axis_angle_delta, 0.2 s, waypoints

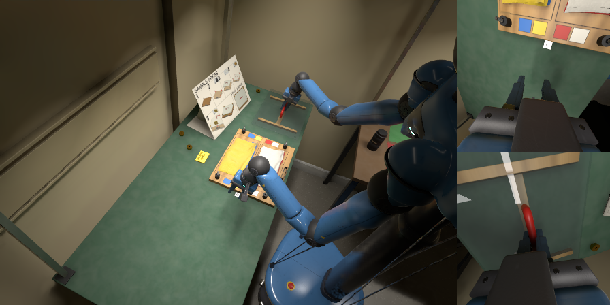R 605 -523 33, 20 4 -98, 96 17 20, 14. L 501 202 107, 27 5 -96, -95 -17 -28, 38. Base. Camera 262 783 1069, 30 -58 -75, -83 -55 9

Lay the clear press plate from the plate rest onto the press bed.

right position: 0.0 0.0 4.0; rotation: -0.12 -0.17 0.98 0.5; gripper: 0.0
left position: -0.1 0.1 0.0
base: -0.1 0.0 0.0
